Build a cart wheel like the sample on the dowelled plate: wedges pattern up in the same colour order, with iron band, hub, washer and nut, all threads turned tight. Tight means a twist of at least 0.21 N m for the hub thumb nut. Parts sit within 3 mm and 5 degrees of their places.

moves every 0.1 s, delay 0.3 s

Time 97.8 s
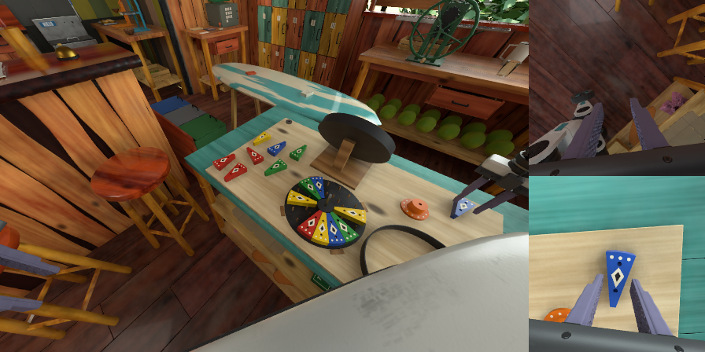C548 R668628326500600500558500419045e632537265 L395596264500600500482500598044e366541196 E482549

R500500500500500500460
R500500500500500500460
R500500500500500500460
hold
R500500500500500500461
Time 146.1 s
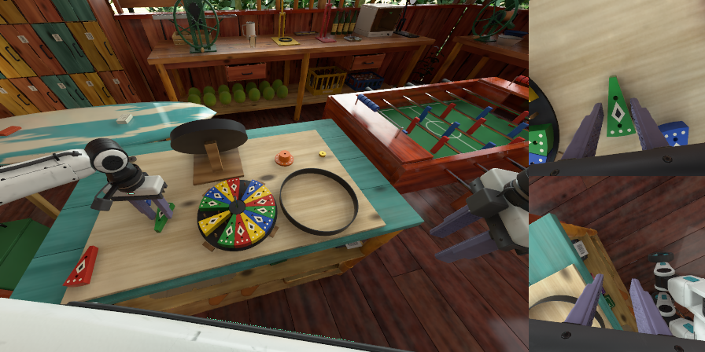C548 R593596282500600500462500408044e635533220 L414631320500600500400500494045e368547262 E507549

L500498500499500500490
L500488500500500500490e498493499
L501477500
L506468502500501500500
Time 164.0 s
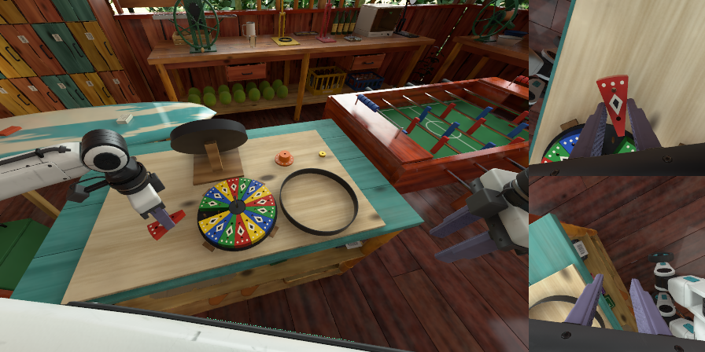C548 R593596282500600500462500408044e635533220 L430618310500600500434500575034e369547266 E507549

L534500516500517500500
L532502516500517500500
L525508513501513500500
L517514508501508500500
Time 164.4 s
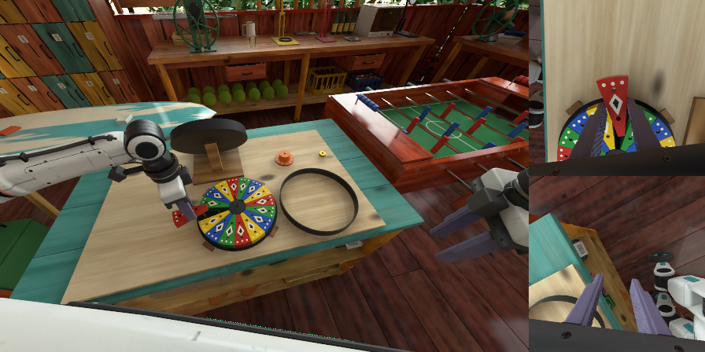C548 R593596282500600500462500408044e635533220 L445618317500600500457500590034e380551280 E507549

L508511503500504499500
hold
hold
hold
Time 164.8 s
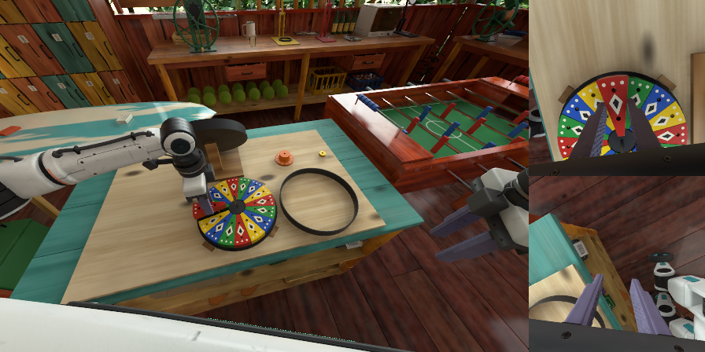C548 R593596282500600500462500408044e635533220 L456621322500600500476500597034e389555288 E507549

R499502503500497500480 L500502500
R498504507500492500500 L499504500
R496506512500488500500 L499504500
R495507516500485500500 L499503500
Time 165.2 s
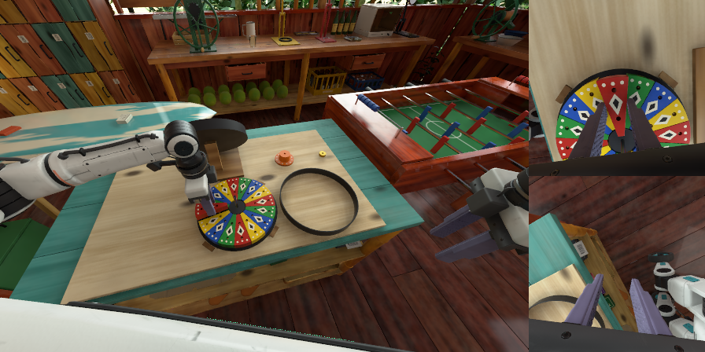C548 R593596282500600500462500408044e635533220 L456622323501600500477500597034e389555288 E507549

R495507517500483500500 L501502500
R495508517500482500500 L502502500
R495508517501482500500 L501504500
R495508517501482500500 L500506500
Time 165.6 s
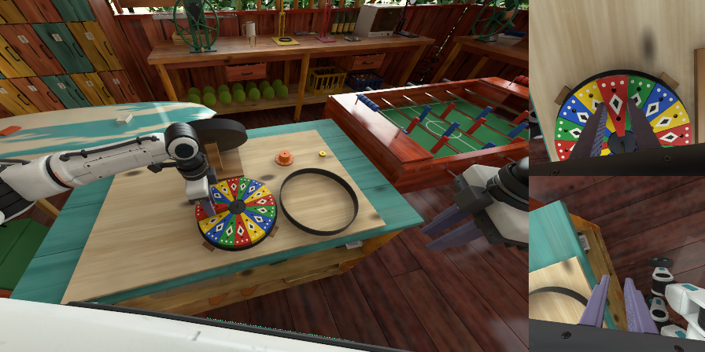C548 R592598287500600500478500403024e635533226 L456624323500600500477500597034e389556288 E507549

R495508517501483500500 L500507500
R495508517500483500500 L500508500500501501511
R495508517500482500500
R495508517501482500500 L500500500500500500500
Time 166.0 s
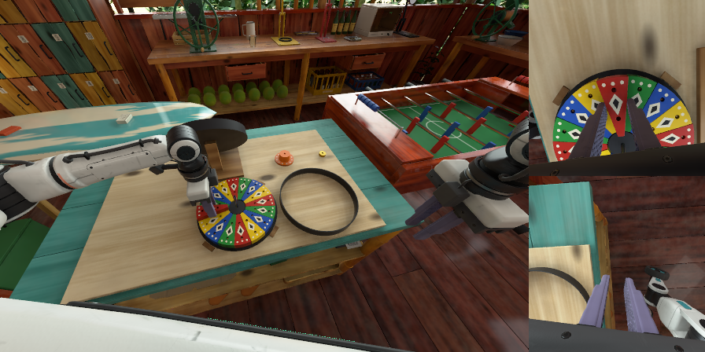C548 R589602295500600500505500400024e633533234 L457626323500600500477500597034e390556288 E507549

R495508517501483500500 L499487500
R495508517500483500500e494498516 L500473500500499500480e497495500
R495508517500482500500 L504460502500498500500e503483508
R495508517501482500500 L510455504500495500500
